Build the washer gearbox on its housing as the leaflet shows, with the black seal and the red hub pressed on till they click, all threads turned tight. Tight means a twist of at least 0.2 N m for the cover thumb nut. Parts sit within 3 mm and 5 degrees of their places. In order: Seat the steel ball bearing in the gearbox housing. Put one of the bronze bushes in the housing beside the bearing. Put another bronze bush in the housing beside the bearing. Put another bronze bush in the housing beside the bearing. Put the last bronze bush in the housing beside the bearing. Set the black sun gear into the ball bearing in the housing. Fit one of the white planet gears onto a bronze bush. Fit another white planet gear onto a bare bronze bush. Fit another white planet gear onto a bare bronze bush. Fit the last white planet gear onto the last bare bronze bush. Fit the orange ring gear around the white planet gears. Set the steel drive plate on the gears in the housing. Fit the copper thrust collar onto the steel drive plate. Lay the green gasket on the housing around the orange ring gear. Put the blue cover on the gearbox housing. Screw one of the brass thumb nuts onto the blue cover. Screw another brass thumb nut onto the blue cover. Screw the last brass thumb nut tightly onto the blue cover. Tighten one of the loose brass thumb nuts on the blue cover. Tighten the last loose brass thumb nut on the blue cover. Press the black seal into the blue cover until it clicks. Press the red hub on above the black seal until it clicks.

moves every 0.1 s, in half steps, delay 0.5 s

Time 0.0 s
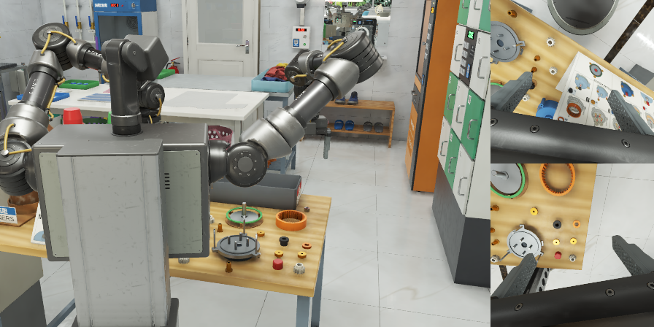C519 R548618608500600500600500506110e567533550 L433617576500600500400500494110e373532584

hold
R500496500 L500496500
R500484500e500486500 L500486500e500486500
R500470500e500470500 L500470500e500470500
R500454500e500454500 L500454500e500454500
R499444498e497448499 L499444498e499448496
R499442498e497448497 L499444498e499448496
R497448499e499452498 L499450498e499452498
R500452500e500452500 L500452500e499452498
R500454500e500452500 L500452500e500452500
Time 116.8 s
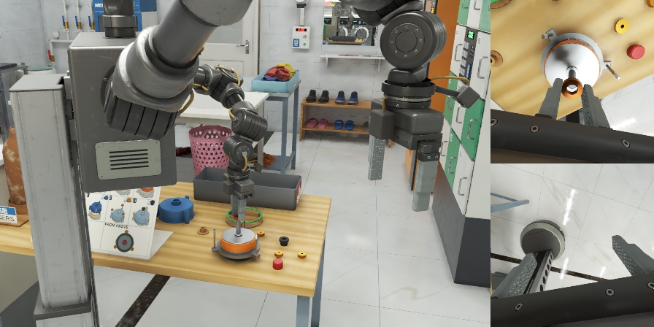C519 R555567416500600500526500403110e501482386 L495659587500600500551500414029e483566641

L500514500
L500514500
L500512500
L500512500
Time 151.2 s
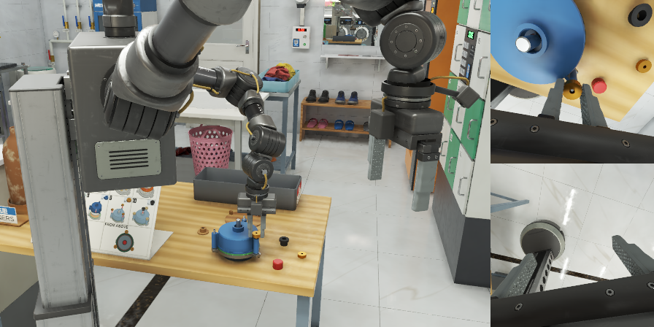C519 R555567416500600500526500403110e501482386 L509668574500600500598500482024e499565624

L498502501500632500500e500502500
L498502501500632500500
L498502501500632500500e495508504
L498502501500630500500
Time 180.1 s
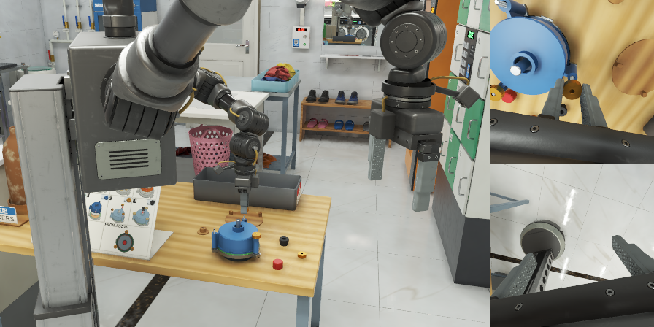C519 R555567416500600500526500403110e501482386 L500662606500600500510500599024e467569651

L498506501
L499510503
L501512502
L500514500
L500514500502500499500
L500512500
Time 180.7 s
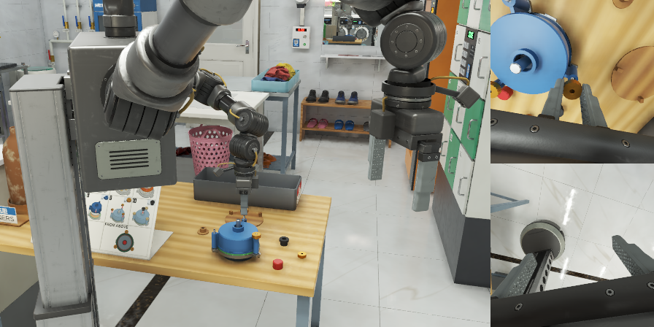C519 R555567416500600500526500403110e501482386 L500663605500600499506501600024e467570651

L498512501
L498510501
hold
hold
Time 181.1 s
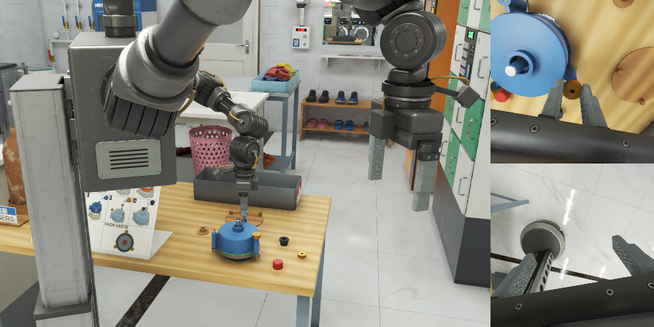C519 R555567416500600500526500403110e501482386 L500665606500600499506501600024e467571650

hold
L500500500501546502504
L500500500501594502500e512490498
L500500500500626500500
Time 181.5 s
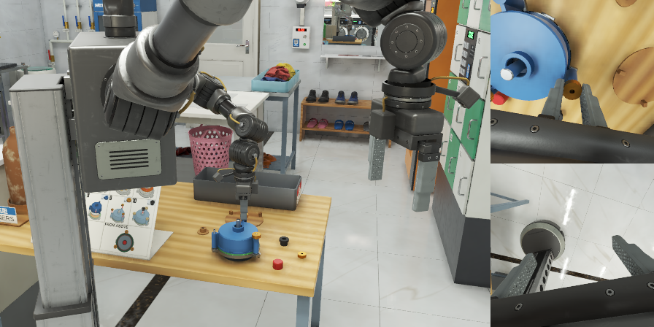C519 R555567416500600500526500403110e501482386 L500668606500600500506500600024e467573650

L500502500500630500500
L498502501500632500500e511484500
L498502501500632500500
L498502501500632500500
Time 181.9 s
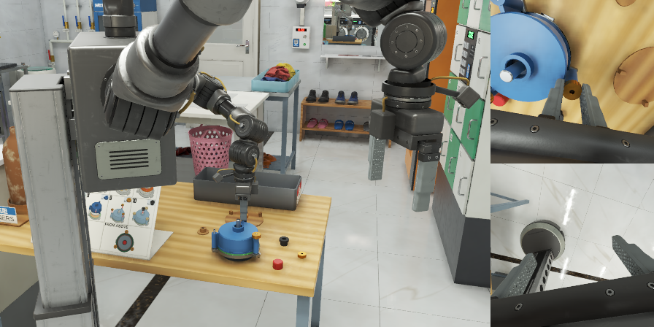C519 R555567416500600500526500403110e501482386 L500668606500600500513500599024e467573650

L498502501500630500500
L497502499500630500500e514484497
L497502499500632500500
L497502499500632500500
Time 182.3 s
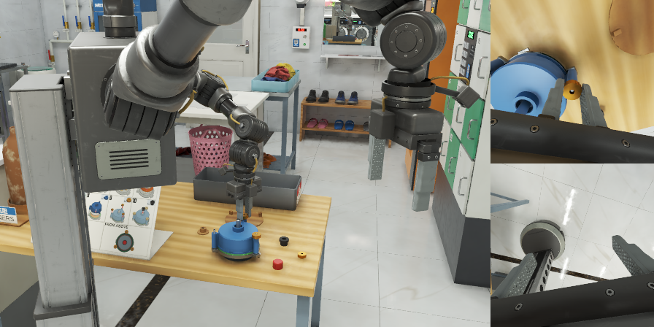C519 R555567416500600500526500403110e501482386 L500668606500600500582500557024e469570650

L498502501500632500500
L498502501500630500500
L498502501500630500500e515484494
L496502501502632499500
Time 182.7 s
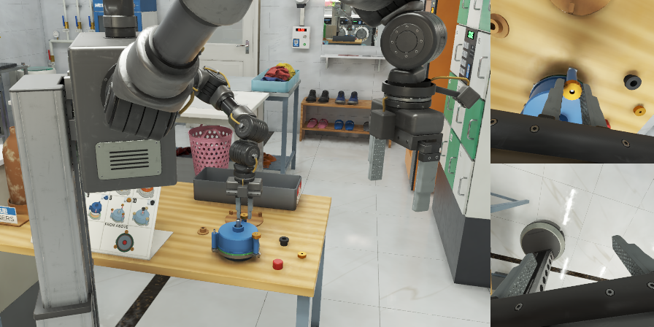C519 R555567416500600500526500403110e501482386 L500668606500600500597500475024e471568650

L496502501502630499500
L496502501500630500500
L498502501501632502500e517482494
L498502501501630502500
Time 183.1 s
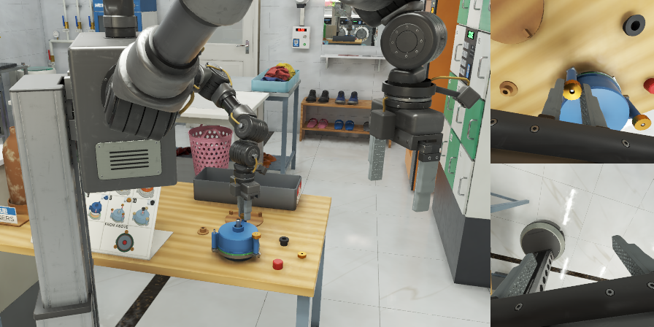C519 R555567416500600500526500403110e501482386 L500668606500600500544500410024e472565649

L498502501500632500500
L498502501500630500500e506494498
L498502501500630500500
L498502501500630500500
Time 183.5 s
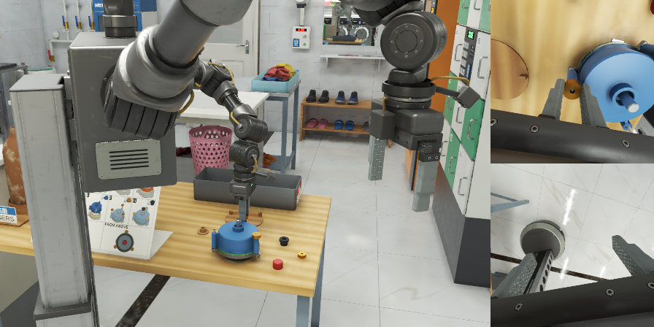C519 R555567416500600500526500403110e501482386 L500668605501600500460500408024e475562649

L498502501500624500500
L498502501500582500500
L498502501500538500500
hold
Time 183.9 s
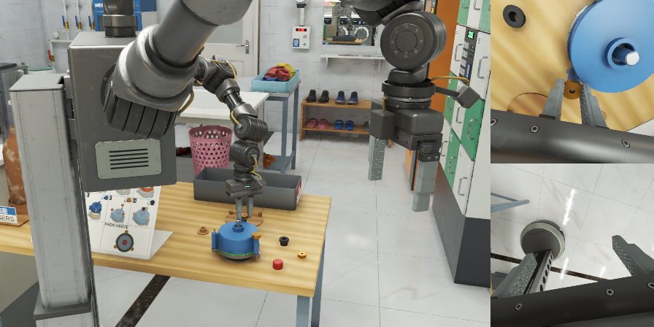C519 R555567416500600500526500403110e501482386 L500668605500600500405500470023e477559648

hold
L498500501500500500500
hold
hold
